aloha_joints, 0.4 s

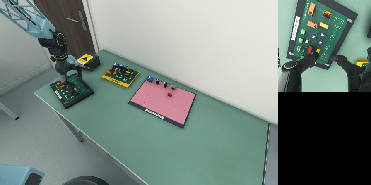R joints -8 39 -7 113 9 25 19, 678 21 79, 5 -1 -100, 91 -41 6, 30, tips 0 -27 176, 30 118 162, 0 26 178, -30 119 162. Torso joints 561. Camera 96 -399 674, 66 4 -75, 7 -100 1
[-0.143, 0.686, -0.128, 1.969, 0.152, 0.442, 0.338, 0.20, 0.000, -0.027, 0.176, 0.030, 0.118, 0.162, 0.000, 0.026, 0.178, -0.030, 0.119, 0.162, 0.561]

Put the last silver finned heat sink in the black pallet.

[0.044, 0.693, -0.125, 1.947, 0.199, 0.441, -0.165, 0.20, 0.000, -0.027, 0.176, 0.030, 0.124, 0.157, 0.000, 0.025, 0.178, -0.030, 0.125, 0.156, 0.561]
